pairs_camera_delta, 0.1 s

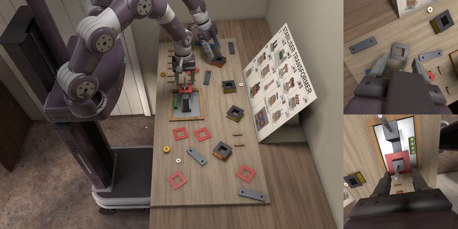R 59 -146 1264, 9 68 73, -100 5 7, 55. L 209 -313 1401, 43 74 52, -59 66 -47, 68. Base. Camera 1007, -9 -62 -78

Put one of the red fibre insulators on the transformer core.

R: position x=+2 y=+15 z=+19 rotation rx=+0.1 ry=+0.1 rz=+0.0 grip=-10 | L: position x=+0 y=+0 z=+0 | base forward=+0 left=+0 turn_left=+0.0
